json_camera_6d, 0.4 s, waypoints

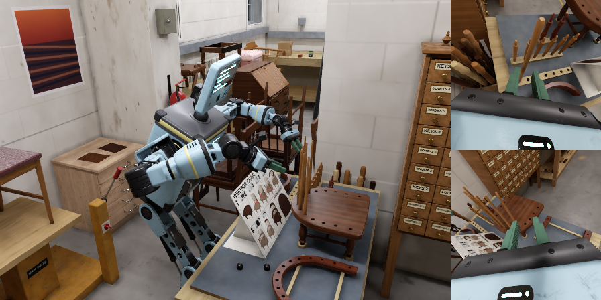R 192 63 1251, 85 36 39, 25 38 -89, 30. L 421 -2 2004, 50 82 -29, -77 26 -58, 24. Base. Camera 1755, -2 -92 -39
{"right": {"position": [0.192, 0.063, 1.251], "rotation": [0.466, -0.854, -0.233, 0.249, 0.379, -0.892], "gripper": 0.030}, "left": {"position": [0.421, -0.002, 2.004], "rotation": [0.395, -0.513, -0.762, -0.774, 0.261, -0.577], "gripper": 0.024}, "base": [0.000, 0.000, 0.000]}

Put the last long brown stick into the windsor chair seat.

{"right": {"position": [0.192, 0.063, 1.251], "rotation": [0.466, -0.854, -0.233, 0.249, 0.379, -0.892], "gripper": 0.030}, "left": {"position": [0.424, 0.004, 2.009], "rotation": [0.395, -0.513, -0.762, -0.772, 0.264, -0.578], "gripper": 0.024}, "base": [0.000, 0.000, 0.000]}
